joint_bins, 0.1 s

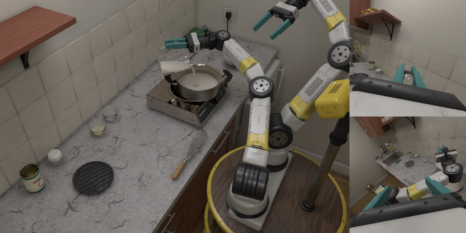R joints -23 -30 -55 82 28 110 111, 263 -351 515, 42 74 -53, 80 -58 -16, 110. L joints -80 77 -85 49 -17 67 80, 675 -242 392, 79 61 0, 61 -79 0, 22. Camera -74 961 1205, 38 -64 -67, -86 -51 -1

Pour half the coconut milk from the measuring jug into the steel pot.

128 128 128 128 128 128 128 255 127 131 122 129 133 127 126 0
